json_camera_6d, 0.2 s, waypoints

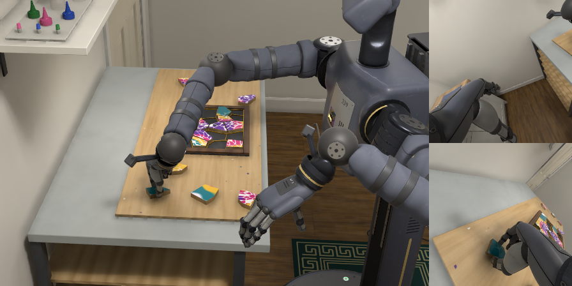R -160 125 1645, -1 84 54, -38 -50 78, 16, tips 15 25 124, 15 68 125, 7 44 73, -10 40 65, -21 39 59. L 117 173 1187, -1 84 54, 98 -10 17, 96, tips 15 12 123, 21 -106 124, 4 -106 125, -13 -107 122, -28 -104 102. Base. Camera 1867, 1 -84 -54
{"right": {"position": [-0.160, 0.125, 1.645], "rotation": [-0.925, 0.197, -0.326, -0.381, -0.502, 0.776], "gripper": 0.016, "thumb": [0.015, 0.025, 0.124], "index": [0.015, 0.068, 0.125], "middle": [0.007, 0.044, 0.073], "ring": [-0.010, 0.040, 0.065], "little": [-0.021, 0.039, 0.059]}, "left": {"position": [0.117, 0.173, 1.187], "rotation": [-0.201, -0.533, 0.822, 0.980, -0.102, 0.174], "gripper": 0.096, "thumb": [0.015, 0.012, 0.123], "index": [0.021, -0.106, 0.124], "middle": [0.004, -0.106, 0.125], "ring": [-0.013, -0.107, 0.122], "little": [-0.028, -0.104, 0.102]}, "base": [0.000, 0.000, 0.000]}

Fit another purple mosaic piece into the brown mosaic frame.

{"right": {"position": [-0.159, 0.115, 1.639], "rotation": [-0.921, 0.204, -0.333, -0.390, -0.506, 0.769], "gripper": 0.001, "thumb": [0.016, 0.035, 0.122], "index": [0.016, 0.058, 0.123], "middle": [0.007, 0.044, 0.071], "ring": [-0.010, 0.040, 0.062], "little": [-0.021, 0.040, 0.056]}, "left": {"position": [0.117, 0.173, 1.187], "rotation": [-0.201, -0.533, 0.822, 0.980, -0.101, 0.174], "gripper": 0.096, "thumb": [0.015, 0.012, 0.123], "index": [0.021, -0.106, 0.124], "middle": [0.004, -0.106, 0.125], "ring": [-0.013, -0.107, 0.122], "little": [-0.028, -0.104, 0.102]}, "base": [0.000, 0.000, 0.000]}
